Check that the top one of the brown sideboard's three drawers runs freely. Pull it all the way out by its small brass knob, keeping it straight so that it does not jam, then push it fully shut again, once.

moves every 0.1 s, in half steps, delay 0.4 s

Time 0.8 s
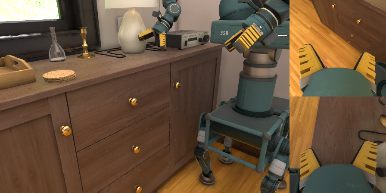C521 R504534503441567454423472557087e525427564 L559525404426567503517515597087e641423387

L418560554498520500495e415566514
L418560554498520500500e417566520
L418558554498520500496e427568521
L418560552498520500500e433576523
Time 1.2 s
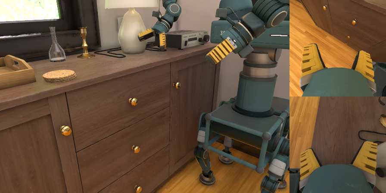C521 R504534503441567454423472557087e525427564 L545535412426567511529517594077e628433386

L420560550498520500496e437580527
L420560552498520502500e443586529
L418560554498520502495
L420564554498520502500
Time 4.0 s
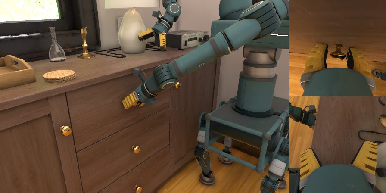C521 R504534503441567454423472557087e524427564 L484585452438567541569521569047e587508426

L498500500500500500468
hold
L502500498
L513500487
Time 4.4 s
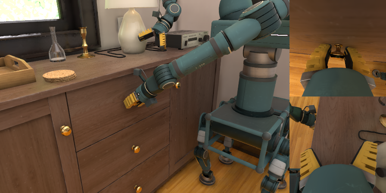C521 R504534503441567454423472557087e524427564 L485585452438567542569521569033e587508426

L529500471
L552500448e543494422
L569500431
L581500420
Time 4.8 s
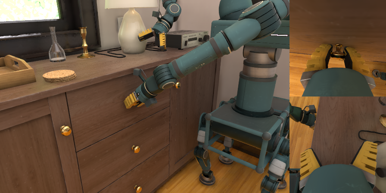C521 R504534503442567454423472557087e524427564 L485585451438567541569521569027e587508426

L586500416
L590500412
L592500410
L594500410
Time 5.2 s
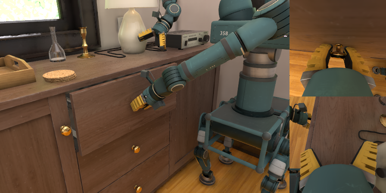C521 R504534503442567454423472557087e525427564 L493585443438567541569521569027e593507415

L592500412
L592500410e598506446
L594500410e600508451
L594500410e596504458
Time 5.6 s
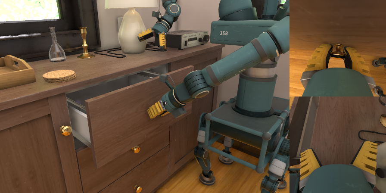C521 R504534503442567454423472557087e525427564 L507585429438567542569521569027e607504398

L592500412e590500464
L586500418e583500472
L577500428e571500481
L565500439e559498485
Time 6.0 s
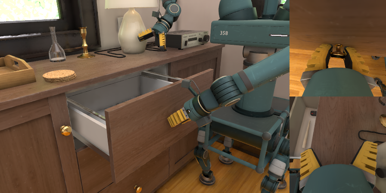C521 R504534503442567454423472557087e525427564 L526585410438567542569521569027e624505388

L556500449e550500490
L546500460e536498490
L539500468
L531500473
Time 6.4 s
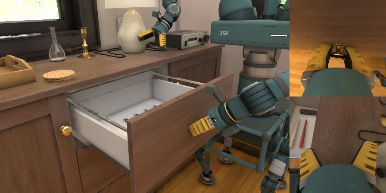C521 R504534503442567454423472557087e525427564 L540585396438567542569521569027e639506382

L529500477
L525500479
L525500481
L525500479
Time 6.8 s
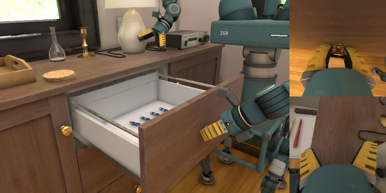C521 R504534503442567454423472557087e525427564 L546585390438567542569521569027e645506381

hold
L525502479500498500500
hold
hold
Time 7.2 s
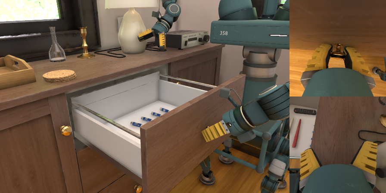C521 R504534503442567454423472557087e525427564 L546585390438567542569521569027e646506381

L510500494
L494500510
L470500535
L443500561
